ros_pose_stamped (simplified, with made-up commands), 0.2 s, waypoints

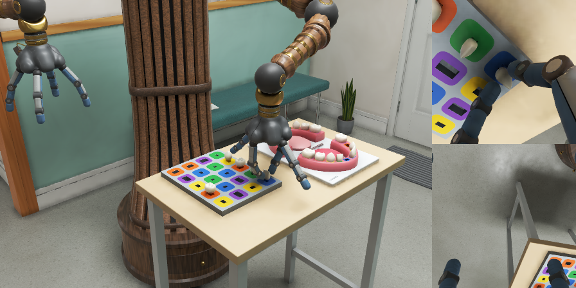R 557 -377 231, 0 0 -100, 0 100 0, 195, tips 0 -110 179, 109 0 179, 0 109 179, -109 0 179. L 745 244 50, -1 0 -100, -54 84 0, 20, tips 0 20 179, 144 0 159, 0 -20 179, -146 0 158. Base. Camera 1859 -44 689, -89 11 -43, 13 99 -2
right_pose: {position: {x: 0.5569, y: -0.3774, z: 0.2311}, orientation: {x: 0.000, y: -1.000, z: 0.000, w: 0.001}}
right_gripper: {position: 0.1954}
right_thumb: {thumb_x: 0.0000, thumb_y: -0.1096, thumb_z: 0.1789}
right_index: {index_x: 0.1094, index_y: 0.0000, index_z: 0.1790}
right_middle: {middle_x: 0.0000, middle_y: 0.1094, middle_z: 0.1790}
right_ring: {ring_x: -0.1094, ring_y: 0.0000, ring_z: 0.1790}
left_pose: {position: {x: 0.7447, y: 0.2445, z: 0.0499}, orientation: {x: 0.279, y: -0.960, z: -0.001, w: 0.002}}
left_gripper: {position: 0.0199}
left_thumb: {thumb_x: 0.0000, thumb_y: 0.0198, thumb_z: 0.1790}
left_index: {index_x: 0.1439, index_y: 0.0000, index_z: 0.1595}
left_middle: {middle_x: -0.0001, middle_y: -0.0197, middle_z: 0.1786}
left_ring: {ring_x: -0.1461, ring_y: 0.0000, ring_z: 0.1575}
base: {forward: 0.0000, left: 0.0000, turn_left: 0.000}

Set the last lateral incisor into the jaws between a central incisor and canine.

right_pose: {position: {x: 0.5569, y: -0.3776, z: 0.2310}, orientation: {x: 0.000, y: -1.000, z: 0.000, w: 0.001}}
left_pose: {position: {x: 0.7444, y: 0.2437, z: 0.0477}, orientation: {x: 0.279, y: -0.960, z: -0.001, w: 0.001}}
left_thumb: {thumb_x: 0.0000, thumb_y: 0.0199, thumb_z: 0.1790}
left_index: {index_x: 0.1460, index_y: 0.0000, index_z: 0.1575}
left_middle: {middle_x: -0.0001, middle_y: -0.0198, middle_z: 0.1786}
left_ring: {ring_x: -0.1461, ring_y: 0.0000, ring_z: 0.1576}
